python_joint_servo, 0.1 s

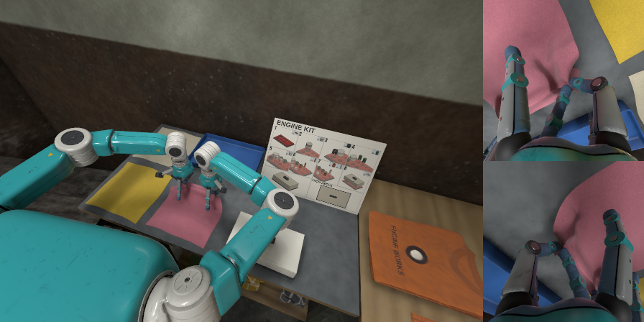R joints 71 46 -58 102 -99 98 154, 463 -174 54, 0 -1 -100, -6 100 -1, 0, tips 0 -15 122, 76 0 122, 0 -2 123, -78 0 121. L joints 98 12 -83 65 -84 81 162, 483 -53 54, 2 0 -100, -1 100 0, 1, tips 0 22 122, 81 0 120, 0 8 122, -75 0 122. Torso joints 360. Base. Camera -24 -373 782, 68 12 -72, 20 -98 3
right.servo_j([1.237, 0.805, -1.013, 1.785, -1.735, 1.706, 2.682])
right.gripper.move(0.000)
right.move_thumb(0.000, -0.015, 0.122)
right.move_index(0.076, 0.000, 0.122)
right.move_middle(0.000, -0.002, 0.123)
right.move_ring(-0.078, 0.000, 0.121)
left.servo_j([1.715, 0.212, -1.455, 1.132, -1.458, 1.416, 2.826])
left.gripper.move(0.001)
left.move_thumb(0.000, 0.022, 0.122)
left.move_index(0.081, 0.000, 0.120)
left.move_middle(0.000, 0.008, 0.122)
left.move_ring(-0.075, 0.000, 0.122)
torso.move(0.360)
base.move(0.000, 0.000, 0.000)

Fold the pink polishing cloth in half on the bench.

right.servo_j([1.242, 0.809, -1.008, 1.799, -1.726, 1.715, 2.695])
right.move_thumb(0.000, -0.006, 0.117)
right.move_index(0.075, 0.000, 0.122)
right.move_middle(0.000, -0.017, 0.113)
left.servo_j([1.718, 0.225, -1.451, 1.159, -1.458, 1.416, 2.830])
left.gripper.move(0.000)
left.move_thumb(0.000, 0.011, 0.118)
left.move_index(0.085, 0.000, 0.117)
left.move_middle(0.000, 0.020, 0.114)
